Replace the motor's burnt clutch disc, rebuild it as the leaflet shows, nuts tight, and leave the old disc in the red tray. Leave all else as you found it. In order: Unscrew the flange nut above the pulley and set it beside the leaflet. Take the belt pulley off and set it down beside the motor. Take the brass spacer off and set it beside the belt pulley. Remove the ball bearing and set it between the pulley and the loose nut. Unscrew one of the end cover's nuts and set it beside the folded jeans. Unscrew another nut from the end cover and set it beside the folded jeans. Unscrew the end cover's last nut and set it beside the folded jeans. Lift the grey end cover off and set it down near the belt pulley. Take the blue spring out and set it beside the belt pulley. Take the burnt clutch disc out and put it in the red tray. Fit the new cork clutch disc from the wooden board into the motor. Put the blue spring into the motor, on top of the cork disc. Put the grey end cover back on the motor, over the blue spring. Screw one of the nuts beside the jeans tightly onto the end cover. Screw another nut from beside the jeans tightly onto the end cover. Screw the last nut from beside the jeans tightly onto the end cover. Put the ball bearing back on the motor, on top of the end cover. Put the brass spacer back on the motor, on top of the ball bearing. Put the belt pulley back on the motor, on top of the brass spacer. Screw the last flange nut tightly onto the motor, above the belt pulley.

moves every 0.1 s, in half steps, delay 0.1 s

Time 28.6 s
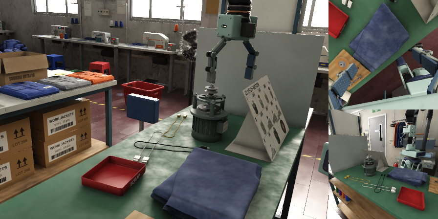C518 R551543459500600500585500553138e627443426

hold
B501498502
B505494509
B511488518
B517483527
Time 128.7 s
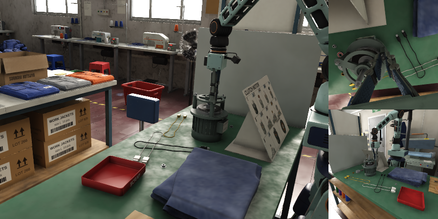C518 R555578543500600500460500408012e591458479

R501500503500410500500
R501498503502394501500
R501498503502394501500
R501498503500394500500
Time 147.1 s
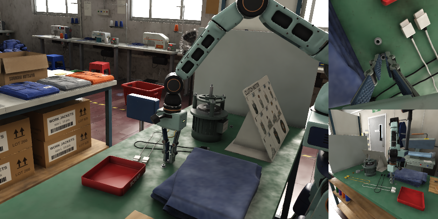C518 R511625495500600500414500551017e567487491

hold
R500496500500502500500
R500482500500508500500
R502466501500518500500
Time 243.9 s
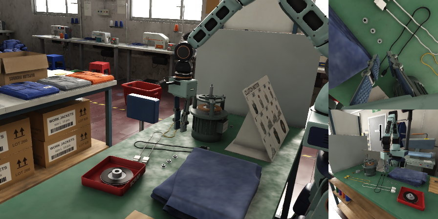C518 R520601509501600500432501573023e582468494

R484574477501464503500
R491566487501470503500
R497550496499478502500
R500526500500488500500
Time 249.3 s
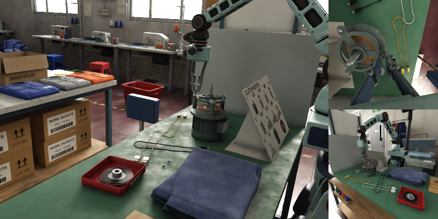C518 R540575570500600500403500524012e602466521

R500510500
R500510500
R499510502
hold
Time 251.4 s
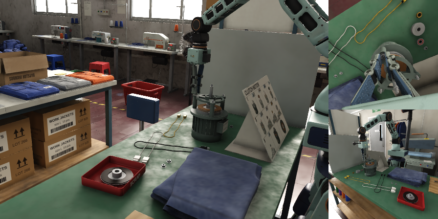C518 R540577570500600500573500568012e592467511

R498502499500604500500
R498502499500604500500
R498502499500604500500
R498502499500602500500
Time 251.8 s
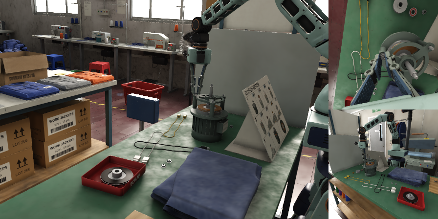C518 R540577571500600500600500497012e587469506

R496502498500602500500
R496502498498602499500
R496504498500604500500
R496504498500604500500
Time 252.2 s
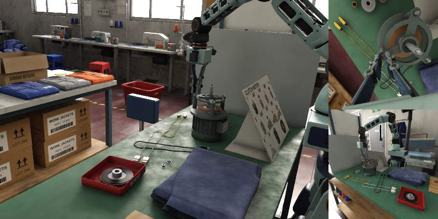C518 R540577571500600500570500428012e583471502

R496504498500604500500
R496504498500604500500
R496504498500596500500
R496502498500560500500
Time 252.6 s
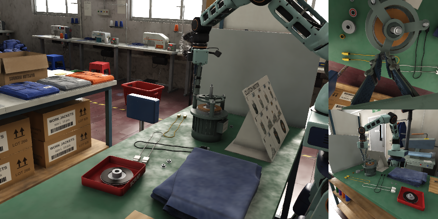C518 R540577571500600500500500400012e578474498

R496500498500518500516
R496500498500478500500e499500502
R498500499500448500500
R504500502500420500500
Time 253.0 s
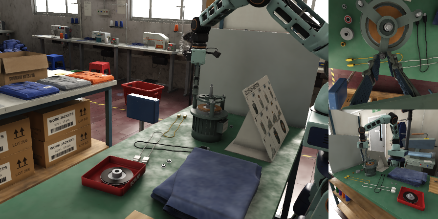C518 R539577570500600500495500400027e577475497

R504498502500400500500
R500500500500390500500
R498500499500388500500
R500500500500390500500
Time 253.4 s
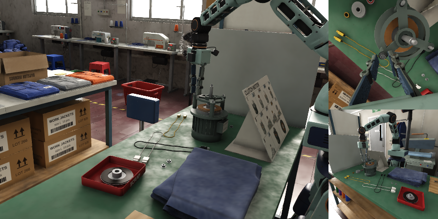C518 R540577570500600500564500423028e581472500

R502500501500388500500
R500500500500388500500
R500500500500388500500e517492519
R500498500498388499500
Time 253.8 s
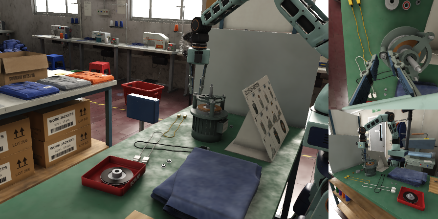C518 R540578570500600500600500496028e586469505

R500500500498390499500
R499500502500390500500
R500500500499388502500
R500498500499390502500
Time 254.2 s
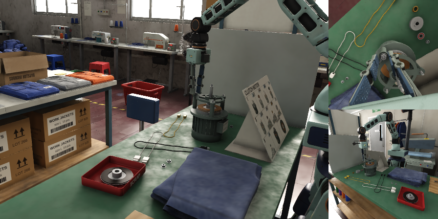C518 R540578570500600500570500571028e590468510

R502500501500390500500
R500500500500390500500
R498500499500390500500
R500500500500390500500
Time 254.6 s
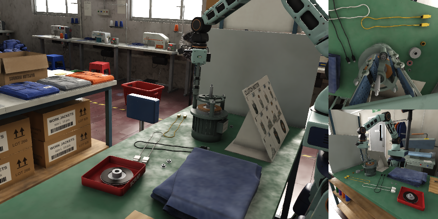C518 R540577570500600500495500600028e595466515

R500500500500388500500
R500500500500388500500
R500500500500388500500
R502502501500390500500
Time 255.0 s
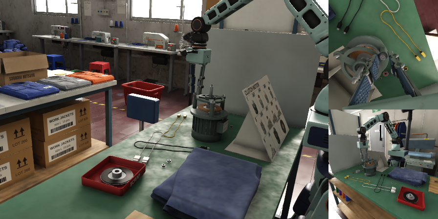C518 R540577570500600500422500563028e599466520

R502502501500390500500e514502518
R500500500500388500500
R498500499500396500472
R500500500500434500500
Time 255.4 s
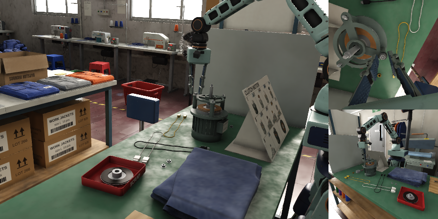C518 R540578570500600500401500486028e603467524

R500500500500474500500
R500500500
hold
hold
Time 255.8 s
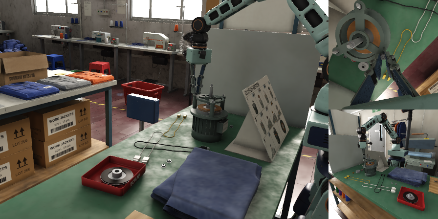C518 R540578570500600500406500466012e604467526

hold
hold
R498500499500546500500
R498500499500590500500
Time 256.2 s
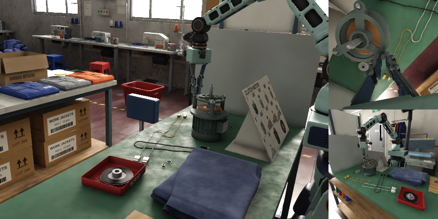C518 R540578570500600500405500470012e604467526

R498500499500606500500
R498500499500606500500
R498500499500606500500
R498500499502608501500
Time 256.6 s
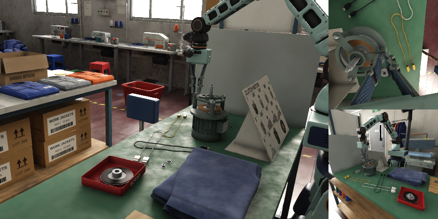C518 R540578570500600500411501547012e601467522

R496500498502608501500
R496500498500606500500
R496500498500608500500
R496500498500608500500
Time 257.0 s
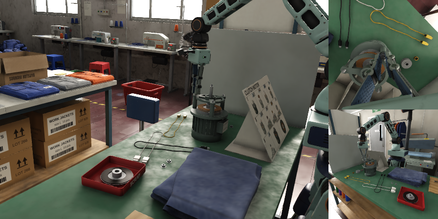C518 R540578570501600500472500596012e597466517

R496500498500608500500
R496500498502608501500
R496500500502608501500e475504473
R496502500500608500500
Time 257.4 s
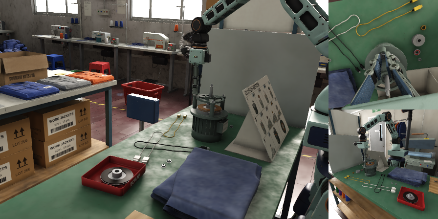C518 R540578570500600500550500587012e593467513

R496502500500608500500
R497502501500608500500
R497502501500606500500
R498502499500608500500
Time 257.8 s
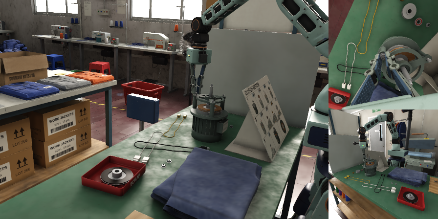C518 R540578570500600500597500524012e588468508

R498502499500608500500
R498502499500608500500
R498502499501608498500
R498502499501606498500e473518474
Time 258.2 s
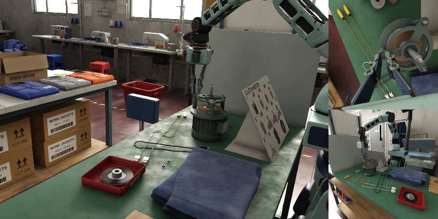C518 R540578570500600500584500446012e584470504

R498502499500606500500
R498502499500608500500
R498502499500608500500
R498502499501600498500
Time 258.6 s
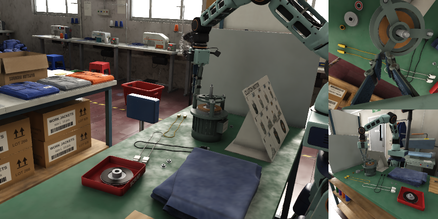C518 R540578571500600500520500402012e579473499

R499502497501562498500
R499500497500518500516
R499500497500478500500
R499500497500448500500
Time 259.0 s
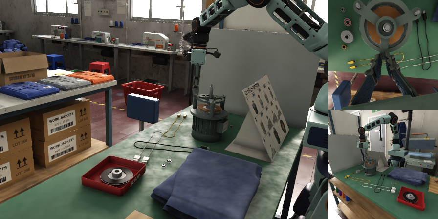C518 R540578571500600500485500401014e577475496

R502500501500420500500
R501500503500400500500
R502500501500392500500
R500500500500388500500e518488518
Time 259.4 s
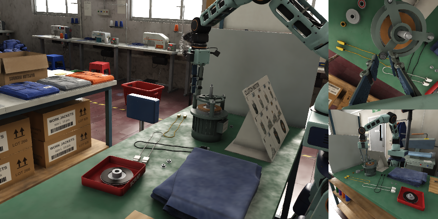C518 R540578570500600500546500411028e580473499

R500498500500388500500
R500500500500390500500
R500500500500390500500
R500500500500388500500
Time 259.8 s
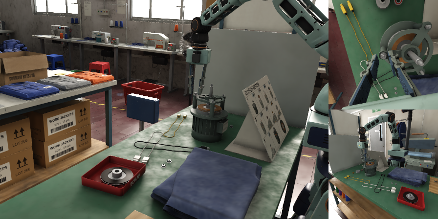C518 R540578570500600500597500475028e584470503

R500500500498390499500
R500500500500388500500
R499500502500390500500
R500500500500390500500
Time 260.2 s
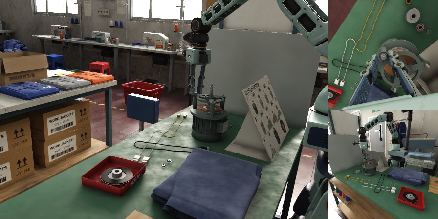C518 R540578570500600500584500555028e589468509

R500500500500388500500
R500500500500388500500
R500500500498388499500
R500500500498388499500
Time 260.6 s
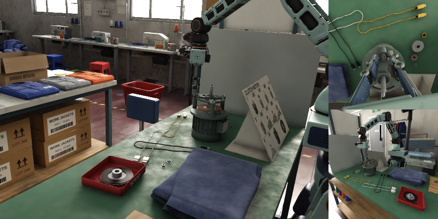C518 R540578570500600500516500599028e594467513

R502500501500390500500
R500500500500390500500
R500500500500388500500e515500519
R499500502500388500500
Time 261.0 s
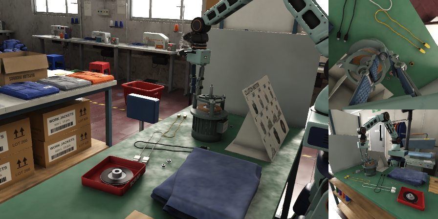C518 R540578570500600500437500578028e598467518

R500500500500390500500
R502500501500390500500
R500500500500388500500
R500500500500396500472
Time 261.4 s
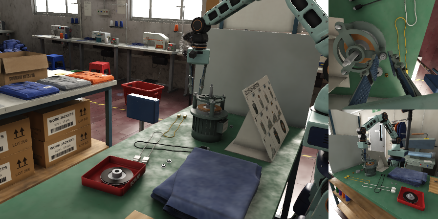C518 R540578570500600500400500506028e602467523

R500500500500434500500
hold
R500500500500496500500
hold
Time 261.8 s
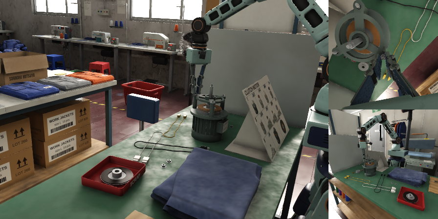C518 R540578571500600500406500466013e605467526

hold
hold
hold
hold
R498500499500544500500
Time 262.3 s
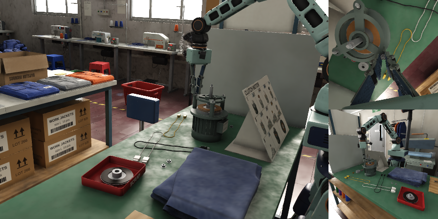C518 R540578571500600500406500466012e605467526

R498500499500590500500
R498500499499606502500
R498500499499608502500
R496500498500608500500
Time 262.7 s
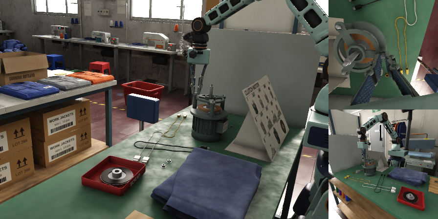C518 R540578571500600500404500528012e602467523

R496500498500608500500
R496500498500608500500
R496502498500608500500e475500473
R496502498500608500500
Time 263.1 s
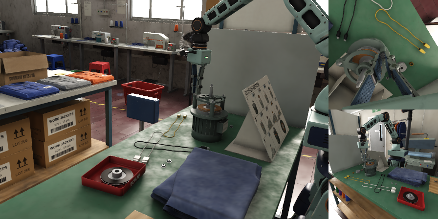C518 R540578570500600500453500588012e598466519

R496502498500610500500
R496502500500610500500
R496502500500608500500
R496502500500608500500
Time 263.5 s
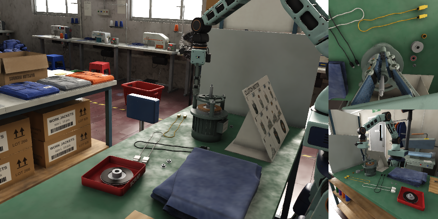C518 R540578570501600500531500595012e594467514

R496502500502608501500
R496502500502608501500
R496502500500608500500
R497502501500608500500
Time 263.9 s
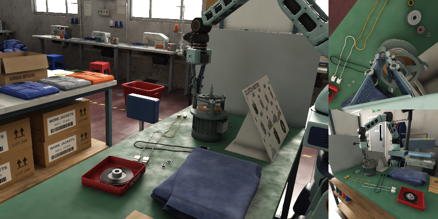C518 R540578570500600500590500543012e589468509

R497502501500610500500
R497502501500610500500e473514474
R497502501500608500500
R497502501501608498500
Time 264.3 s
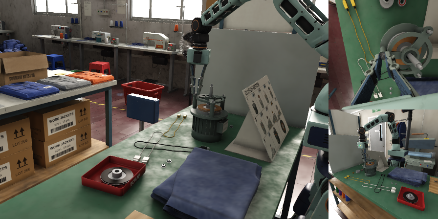C518 R540578570500600499593500464012e585470505

R498504499501608498500
R500504500501606498500
R500504500501608498500
R500504500501608498500
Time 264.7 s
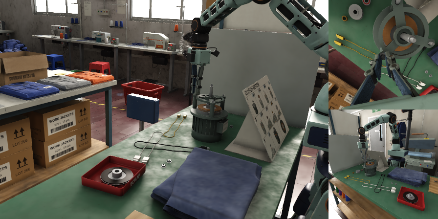C518 R540578570500600500539500408012e580473500

R501504498500600500500
R501502498500562500500
R501502498501518498516
R499500497501478498500
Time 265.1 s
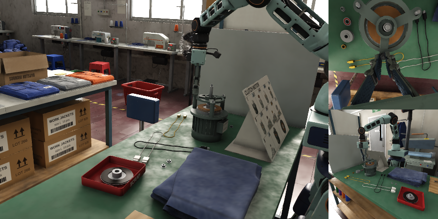C518 R540578571499600500483500402012e577475497

R501500498500450500500
R502500501500422500500
R501500503500400500500
R499500502500390500500
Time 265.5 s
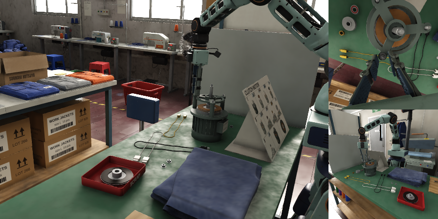C518 R540578570500600500527500404028e578474498

R500500500500390500500e518488518
R500498500500388500500
R501500498500388500500
R500500500499388502500
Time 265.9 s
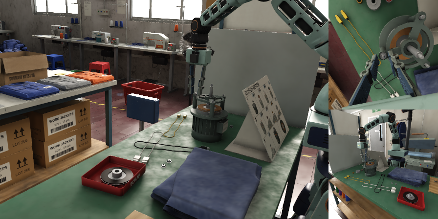C518 R540578570500600500590500455028e583471502

R502500501500390500500
R500500500500388500500
R498500499500390500500
R499500502500390500500
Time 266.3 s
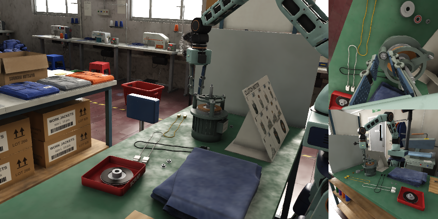C518 R540578570500600500593500537028e588468507

R499500502500390500500
R500498500500388500500
R500498500500388500500
R502500501500390500500
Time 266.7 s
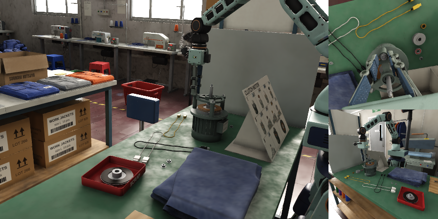C518 R540578570500600500536500593028e593467512

R500502500500390500500
R500502500500388500500e514500518
R500500500500388500500
R500500500500388500500
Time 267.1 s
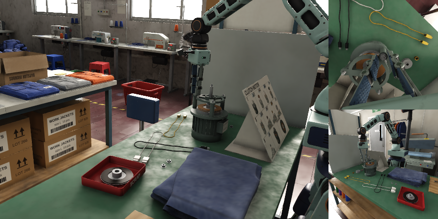C518 R540578570500600500454500589028e597466517

R502500501500392500500
R500500500500390500500
R500500500500390500500
R500500500500390500500
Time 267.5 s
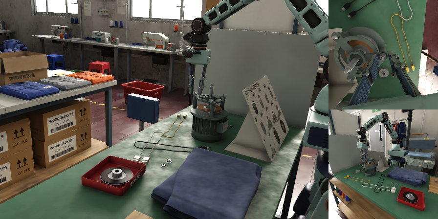C518 R540578570500600500404500527028e601467522

R500500500500396500472
R500500500500434500500
R500500500500474500500
hold
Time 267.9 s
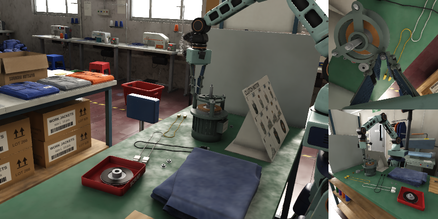C518 R540578570500600500406500467013e604468526

hold
hold
hold
R498500499500542500500
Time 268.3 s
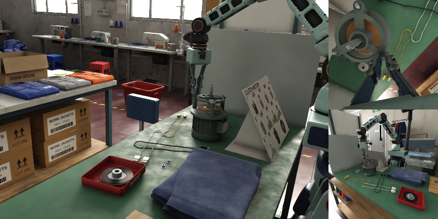C518 R540578570500600500406500467012e605468526

R498500499500584500500
R498500499500600500500
R498500499500604500500
R498500499500604500500
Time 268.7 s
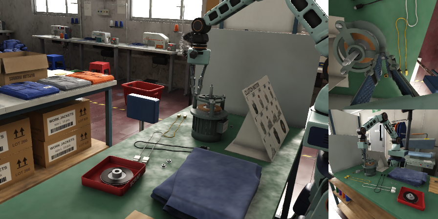C518 R540578570500600500403500524012e602467523

R498500499500602500500
R496500498500600500500
R496500498500602500500
R496500498500602500500
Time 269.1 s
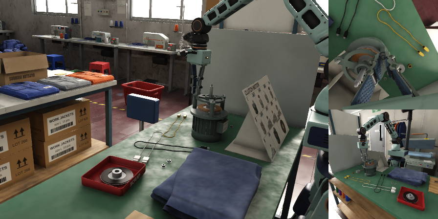C518 R540578570500600500447500585012e598467519

R496500498500602500500e475502474
R496500498500602500500
R496502500500602500500
R496502500500602500500
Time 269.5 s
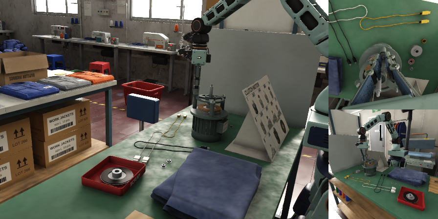C518 R540578570500600500520500598012e594467514

R496502500500604500500
R496502500500604500500
R496502500500602500500
R496502500500602500500
